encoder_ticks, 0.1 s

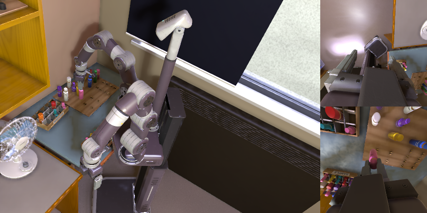R joints 40 25 33 93 -1 29 -29, 353 -437 195, 0 -1 -100, -17 -99 1, 21. L joints 37 -9 14 132 0 42 -2, 252 331 355, 1 1 -100, 59 -81 0, 94. Torso joints 839. Base. Camera 246 931 1426, -24 -69 -69, -97 12 21
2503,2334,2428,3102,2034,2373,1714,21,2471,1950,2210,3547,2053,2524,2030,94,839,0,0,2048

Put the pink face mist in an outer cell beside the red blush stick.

2440,2376,2386,3035,2041,2438,1503,15,2472,1950,2210,3546,2053,2525,2029,94,839,0,0,2048
